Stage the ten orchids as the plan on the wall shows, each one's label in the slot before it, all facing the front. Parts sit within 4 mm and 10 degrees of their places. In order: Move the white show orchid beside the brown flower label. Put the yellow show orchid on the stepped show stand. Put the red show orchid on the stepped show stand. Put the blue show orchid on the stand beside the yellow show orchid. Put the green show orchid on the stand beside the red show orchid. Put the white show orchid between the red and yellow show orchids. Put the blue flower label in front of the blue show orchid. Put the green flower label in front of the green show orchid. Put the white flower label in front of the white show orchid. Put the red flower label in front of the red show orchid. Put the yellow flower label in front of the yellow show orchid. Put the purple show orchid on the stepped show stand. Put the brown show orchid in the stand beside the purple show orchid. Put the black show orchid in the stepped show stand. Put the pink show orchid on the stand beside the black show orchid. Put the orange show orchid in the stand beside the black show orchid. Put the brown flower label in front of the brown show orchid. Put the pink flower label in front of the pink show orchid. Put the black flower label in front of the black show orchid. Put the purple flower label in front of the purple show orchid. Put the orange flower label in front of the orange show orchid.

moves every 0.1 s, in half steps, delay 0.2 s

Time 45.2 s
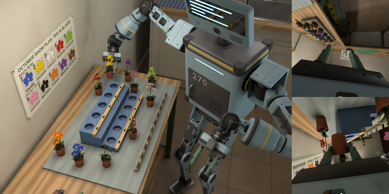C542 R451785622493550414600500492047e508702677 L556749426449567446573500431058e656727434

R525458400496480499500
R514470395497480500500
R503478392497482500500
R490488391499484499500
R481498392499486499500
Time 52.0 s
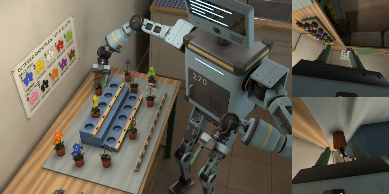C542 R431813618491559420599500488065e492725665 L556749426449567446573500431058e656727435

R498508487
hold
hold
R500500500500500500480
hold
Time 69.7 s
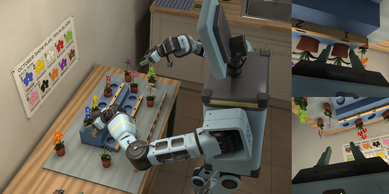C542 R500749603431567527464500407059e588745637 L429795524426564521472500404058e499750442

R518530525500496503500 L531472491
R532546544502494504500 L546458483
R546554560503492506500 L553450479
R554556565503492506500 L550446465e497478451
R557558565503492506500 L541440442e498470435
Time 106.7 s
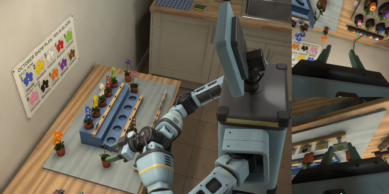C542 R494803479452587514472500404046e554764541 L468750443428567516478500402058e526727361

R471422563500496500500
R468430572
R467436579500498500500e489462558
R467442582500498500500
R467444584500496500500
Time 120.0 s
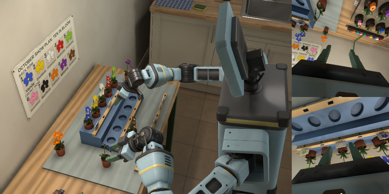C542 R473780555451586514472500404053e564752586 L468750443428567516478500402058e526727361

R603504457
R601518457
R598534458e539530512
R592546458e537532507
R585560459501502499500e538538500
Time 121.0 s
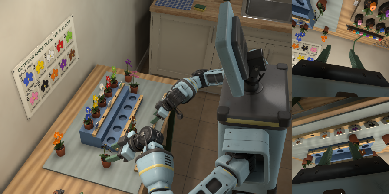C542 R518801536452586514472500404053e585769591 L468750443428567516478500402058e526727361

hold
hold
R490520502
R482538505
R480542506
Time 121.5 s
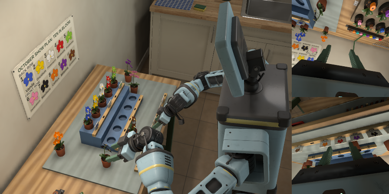C542 R518804535452586514472500404053e586771591 L468750443428567516478500402058e526727361

R480534506
R485526505
R492518503
R496508502
hold
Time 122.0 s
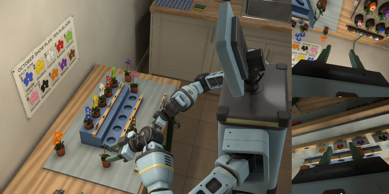C542 R513813537452587514472500404053e587773590 L468750443428567516478500402058e526727361

hold
R500500500500500500491
hold
hold
hold
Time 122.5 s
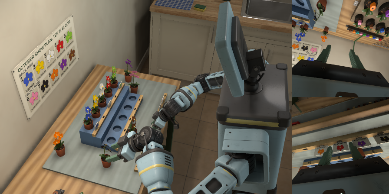C542 R513814537452587514472500404046e587773589 L468750443428567516478500402058e526727361

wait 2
R500472500
R497442503
R482430519e478468515
R466436539499502499500e478460520
R448438558499504499500
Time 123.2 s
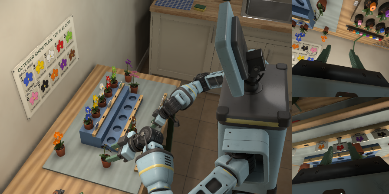C542 R512806537452587514472500404046e584769591 L468750443428567516478500402058e526727361

R437444567
R430448569
R426454570
R421460569
R419466569
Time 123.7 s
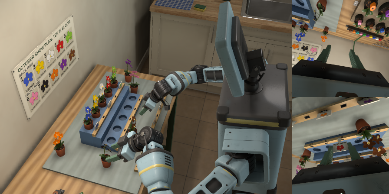C542 R496790554453587515470500404046e578759595 L468750443428567516478500402058e526727361

R417470567500498500500
R416476569e463462490
R416486569501498501500
R419498569
R434516556
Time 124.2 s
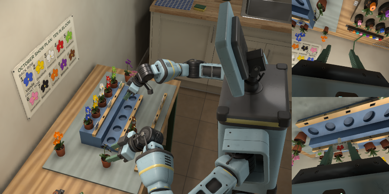C542 R471782574453587514472500404046e568749592 L468750443428567516478500402058e526727361

R454524540500500503500
R478520520
R493506507501500501500
hold
hold
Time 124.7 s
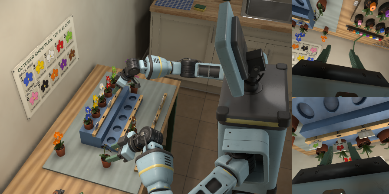C542 R460786583452587514472500404046e562747587 L468750443428567516478500402058e526727361

hold
hold
R497510500
R496520499
R497526500
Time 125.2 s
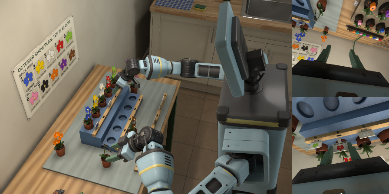C542 R460786583452587514472500404046e562747587 L468750443428567516478500402058e526727361

R499524501
R500526500
R501524499
R500514500
hold
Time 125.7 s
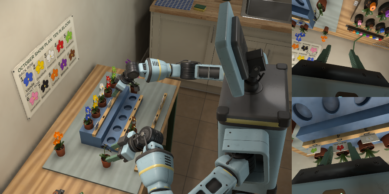C542 R459793583452587514472500404046e562750585 L468750443428567516478500402058e526727361

hold
R500502500500500500507
hold
hold
hold
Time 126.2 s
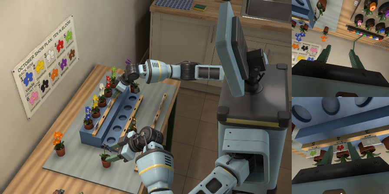C542 R459794583452587514472500404053e562750585 L468750443428567516478500402058e526727361

R503494500 L503502503500500500494
R511476497 L513518518
R525456494 L525536535500502497500
R542438493500502506500 L537552551498504496500
R558432494503502511500e551494557 L544560564498504493500
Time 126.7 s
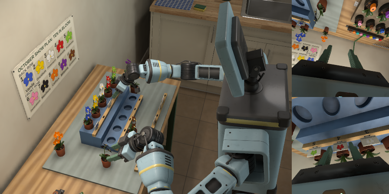C542 R462789582452587514472500404053e564749588 L471754447428568517478500403052e524729363

R569432494505504513500 L550564569497506489500
R573434495505504513500 L550562569495506487500
R576436495505504515500 L551562568497504486500e471534566
R578438496505504515500 L553562566497502486500e474536569
R579438495506504517500 L553564564497500489500e479540571
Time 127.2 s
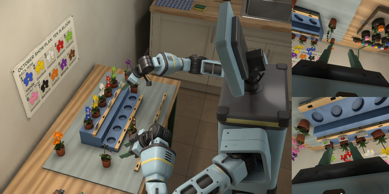C542 R480771581442579519469500405053e579748602 L484771465436575518473500404052e516739379

R579442495506504517500 L551566562497500489500
R579442492506504514500 L550568561497500489500
R578442491505504513500 L548570559497500489500
R565452492503502508500 L547572558497502486500
R548464496503502506500 L541572555497502486500e506538558
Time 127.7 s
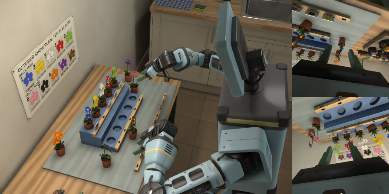C542 R502754579432569525465500406053e594744612 L498789482445582515473500404052e513752398

R524480498 L529564542498502490500e507528545
R506494500500500500500 L516550529498502493500
R499500499 L506528514
hold
L500500500
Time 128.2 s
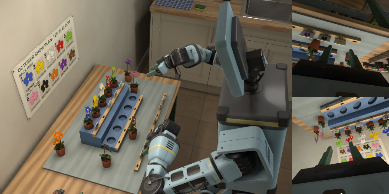C542 R508750579431567527465500406053e598742614 L504804492452587514472500404052e515759409

hold
L499502501
L489518500
L480536501
L477542503
L480536506
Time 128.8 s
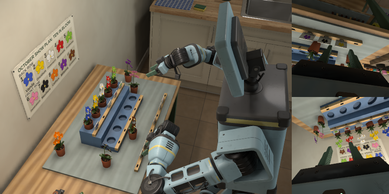C542 R508750579431567527465500406053e598742614 L503807492452587514472500404052e515760408

L485526505
L489518503
L496510502
hold
L500500500
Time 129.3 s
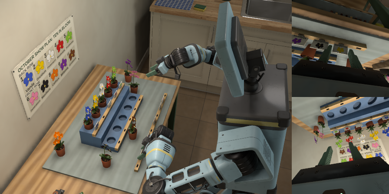C542 R508750579431567527465500406053e598742614 L498814493452587514472500404052e517762409

L500500500500500500491
hold
hold
hold
hold
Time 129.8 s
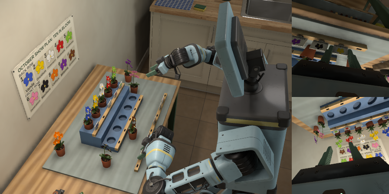C542 R508750579431567527465500406053e598742614 L499814493452587514472500404045e517762409

hold
L500474500
L499446501e484474502
L490424507e478462509
L482414513e476458519
L472410523e477458528
L465412528e477456533
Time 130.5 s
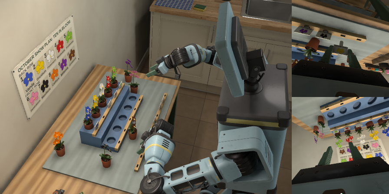C542 R508750579431567527465500406053e598742614 L497800494452587514472500404045e513755410

Re503494503 L461414532e480454536
L460414534e483452539
L460414534e484450540
L461422532e487452537
L467432526
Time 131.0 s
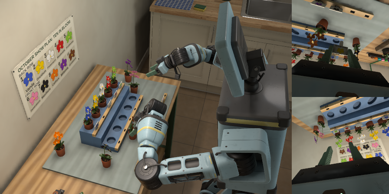C542 R508750579431567527465500406053e598742614 L486776503452587514472500404045e507743420

L476448519
L489474509
hold
hold
hold
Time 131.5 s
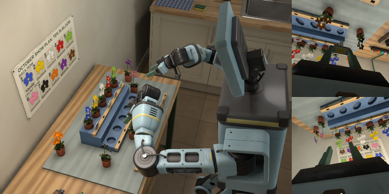C542 R508750579431567526465500406053e598742614 L481765507452587515472501404045e506736425

B503498500
B513492500
B526484500
B538478500
B546473501
B549471501
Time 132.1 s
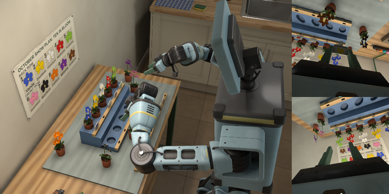C542 R501749587430567527465501406053e590742623 L474764515452586515472501404045e498736433

B546472500
L501498499 B539477500
B528483500
B515491500
L505496494
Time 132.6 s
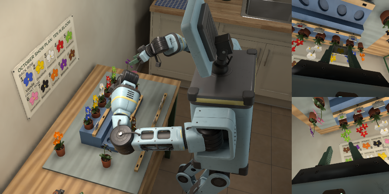C542 R481750608431567526465500406053e572742642 L454765536452587514472500404045e480736452

hold
hold
hold
hold
hold
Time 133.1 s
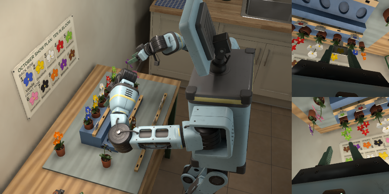C542 R482750607431567526465500406053e572742643 L455765535452587514472501404045e480736453

hold
hold
hold
hold
L489524509
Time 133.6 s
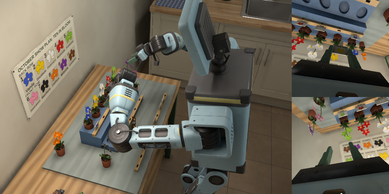C542 R482750607431567526465500406053e572742643 L455765536452587514472501404045e480736453

L478550518
L468572525
L463578528
L472574521
L485558510
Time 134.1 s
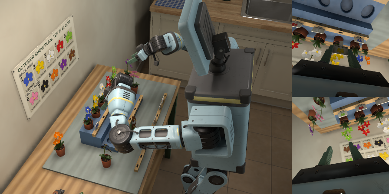C542 R482750607431567526465500406053e572742643 L448779540452587514472500404045e482742457

L496532504
hold
L500500500
hold
L500502500
L501508501
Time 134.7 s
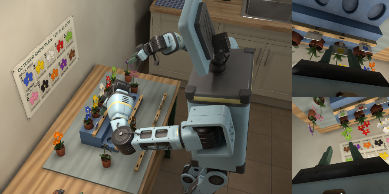C542 R482750607430567526465500406053e572742643 L446787542452587514472501404045e483746458

L503518503e501502501
L503524503
L500522500
L500524500
L500522500
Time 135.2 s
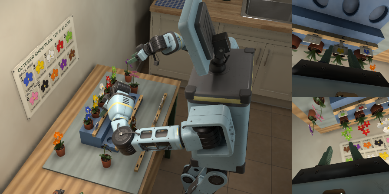C542 R482750607431567526465500406053e572742643 L447791542452587514472500404045e484747458

L500514500
hold
hold
L500500500500500500507
hold
hold
